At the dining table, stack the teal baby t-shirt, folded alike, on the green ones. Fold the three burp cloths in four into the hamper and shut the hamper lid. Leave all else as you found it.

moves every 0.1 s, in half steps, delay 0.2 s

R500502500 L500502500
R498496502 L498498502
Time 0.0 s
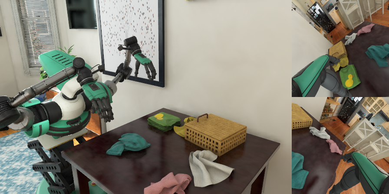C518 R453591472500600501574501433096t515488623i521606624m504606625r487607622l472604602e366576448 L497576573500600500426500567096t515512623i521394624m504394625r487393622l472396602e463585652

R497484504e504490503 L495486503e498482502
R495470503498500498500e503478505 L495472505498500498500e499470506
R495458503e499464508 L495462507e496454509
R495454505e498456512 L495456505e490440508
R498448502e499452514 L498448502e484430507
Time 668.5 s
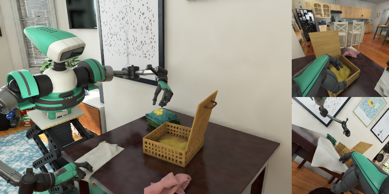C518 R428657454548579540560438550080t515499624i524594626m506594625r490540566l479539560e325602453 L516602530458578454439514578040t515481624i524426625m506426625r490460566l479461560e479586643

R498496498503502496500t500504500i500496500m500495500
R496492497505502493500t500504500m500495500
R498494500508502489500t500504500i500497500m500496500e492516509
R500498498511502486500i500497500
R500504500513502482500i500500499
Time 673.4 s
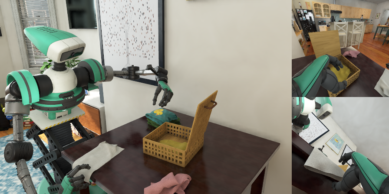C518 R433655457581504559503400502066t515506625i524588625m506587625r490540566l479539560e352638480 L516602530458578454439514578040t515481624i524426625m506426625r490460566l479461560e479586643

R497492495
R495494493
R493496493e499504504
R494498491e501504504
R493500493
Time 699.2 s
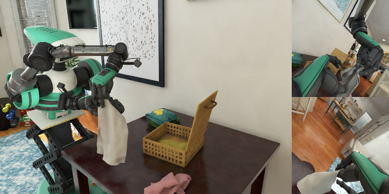C518 R457575458484599499441490420000t513538626i524549625m505552626r490543556l478542551e394533490 L456585472561525425422533447060t515491624i524416625m506416625r490460566l479461560e453620554

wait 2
L503502496
L509502496e509488496
L514502492e515482497
L516502491e513484496
L518500489e507492497
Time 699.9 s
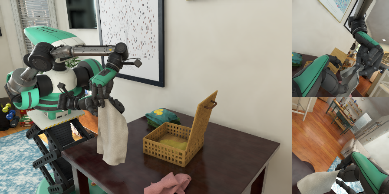C518 R457575458484599499441490420000t513538626i524549625m505552626r490543556l478542551e395533490 L457585471561525425422533447060t515491624i524416625m506416625r490460566l479461560e454619553

R498502502 L520502489
L523502488
L525500486
L524500488
L523500494
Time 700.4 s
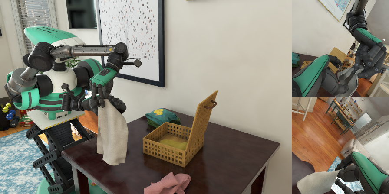C518 R457575458484599499441490420000t513538626i524549625m505552626r490543556l478542551e394533490 L461585469561525425422533447060t515491624i524416625m506416625r490460566l479461560e456618554

L520500502
L517500509
L516498515
L519498520
L519498520
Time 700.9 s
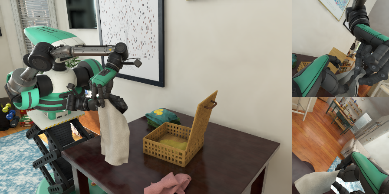C518 R457575458484599499441490420000t513538626i524549625m505552626r490543556l478542551e394533490 L468584467561525425422533447060t515491624i524416625m506416625r490460566l479461560e458618555

L517498519
L513498519
L511500518
L510500514
L506500509
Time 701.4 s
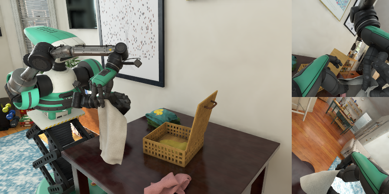C518 R457575458484599499441490420000t513538626i524549625m505552626r490543556l478542551e394533490 L473583473561525425422533447060t515491624i524416625m506416625r490460566l479461560e462619560

L503502505
hold
hold
hold
hold
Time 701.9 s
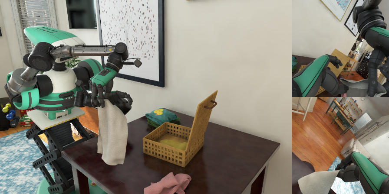C518 R457575458484599499441490420000t513538626i524549625m505552626r490543556l478542551e394533490 L474583475561525425422533447060t515491624i524416625m506416625r490460566l479461560e463620562

hold
hold
hold
hold
hold
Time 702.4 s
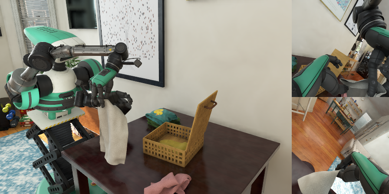C518 R457575458484599499441490420000t513538626i524549625m505552626r490543556l478542551e394533490 L474583475561525425422533447060t515491624i524416625m506416625r490460566l479461560e463620562

hold
hold
hold
hold
hold
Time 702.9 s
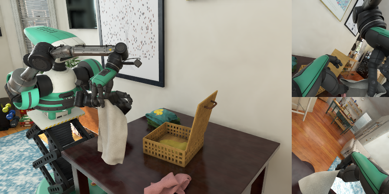C518 R457575458484599499441490420000t513538626i524549625m505552626r490543556l478542551e394533490 L474583475561525425422533447060t515491624i524416625m506416625r490460566l479461560e463620562

hold
hold
hold
hold
hold
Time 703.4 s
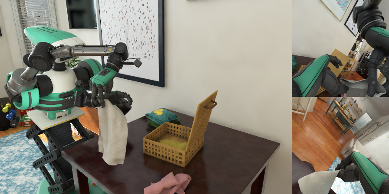C518 R457575458484599499441490420000t513538626i524549625m505552626r490543556l478542551e394533490 L474583475561525425422533447060t515491624i524416625m506416625r490460566l479461560e463620562

hold
hold
hold
hold
hold
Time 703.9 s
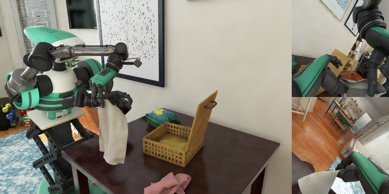C518 R457575458484599499441490420000t513538626i524549625m505552626r490543556l478542551e394533490 L474583475561525425422533447060t515491624i524416625m506416625r490460566l479461560e463620562

hold
hold
hold
hold
hold
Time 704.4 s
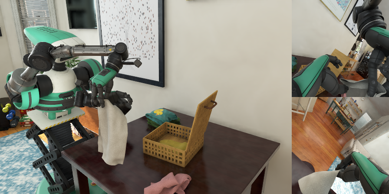C518 R457575458484599499441490420000t513538626i524549625m505552626r490543556l478542551e394533490 L474583475561525425422533447060t515491624i524416625m506416625r490460566l479461560e463620562

hold
hold
Lt500498500i500501500
L496500499504500499500t500497500m500501500
L494500497507502497500t501492500i499503500m500503500r500500499l500500499
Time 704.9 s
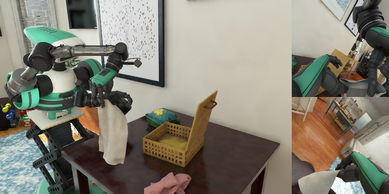C518 R457575458484599499441490420000t513538626i524549625m505552626r490543556l478542551e394533490 L474583475561525425422533447060t515491624i524416625m506416625r490460566l479461560e463620562

L495500495509502496500t500497500i500502500m500502500r500500501
L495500495509502496500t500495500i500505500m500505500r500500501
L495500495509502496500i500505500m500505500
L495502495509502496500t500496500i500505500m500505500
L496502497509502497500t500497500i500505500m500505500l500500501
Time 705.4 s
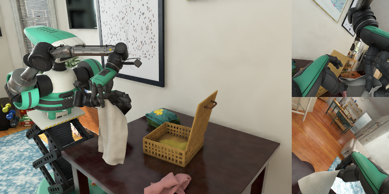C518 R457575458484599499441490420000t513538626i524549625m505552626r490543556l478542551e394533490 L473583474561528426422539451049t515484624i524421625m506420625r490460566l479461559e463619561

L496502497509502497500t500499500i500501500m500501500r500500499
L496502497509502496500t500493499i500503499m500503499r500500498l500500499e507486497
L494502497509502496500t500497500i500505500m500504500r500500499l501500500
L494500497509502497500t500497500i500504500
L494502497509502497500t500498501i500504501m500504501r500500501l500500501
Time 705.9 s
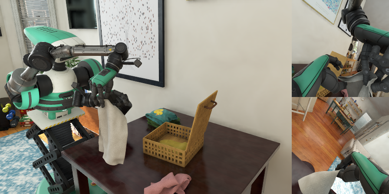C518 R457575458484599499441490420000t513538626i524549625m505552626r490543556l478542551e394533490 L472583473561532428423545455040t515480624i524426625m506425625r490460566l479461560e464617561

L496502497507502497500i500504500m500505500
L496504497507502497500t500497500i500505500m500505500
L494504497507502497500t500496500i500505500m500505500
L494504497507502497500t500495500i500505500m500505500
L494502497507502497500i500504500m500505500
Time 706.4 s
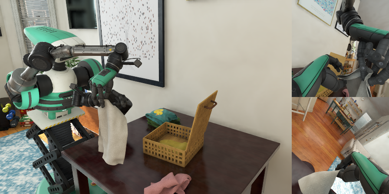C518 R457575458484599499441490420000t513538626i524549625m505552626r490543556l478542551e394533490 L471583472561536429423550460028t515476624i524433625m506432625r490460566l479461560e465616560

L496502497t500496500i500505500m500505500
L496504497505500497500t500496500m500504500
L494504499507502497500t499496500i500505500m500505500
L494504499507502497500t499495500i500506500m500505500
L496504499507500497500t500495500i500506500m500505500
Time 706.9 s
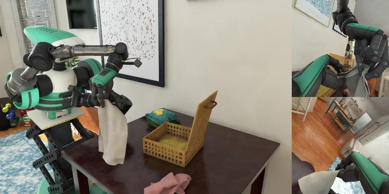C518 R457575458484599499441490420000t513538626i524549625m505552626r490543556l478542551e394533490 L470584471561538431424555464013t516469624i524441626m506440625r490460566l479461560e465616560

Lt500495500i500506500m500505500
Lt500495500i500506499m500505500
Lt500495500i500507499m500506500
Lt500494500m500506500
Lt500492499m500505499
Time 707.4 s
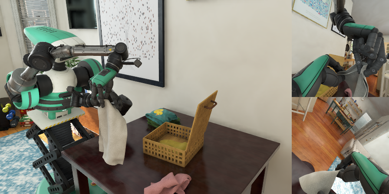C518 R457575458484599499441490420000t513538626i524549625m505552626r490543556l478542551e394533490 L469584471561540432425557467000t515463625i524448626m506447626r490460566l479461560e465615559

Lt501489497i498505498m500505497l500500499
Lt501482494i497508497m499508495r500500497l501500497
Lt502476491i496510496m498511494
Lr500500497l501499497
Lr500500497l501500497
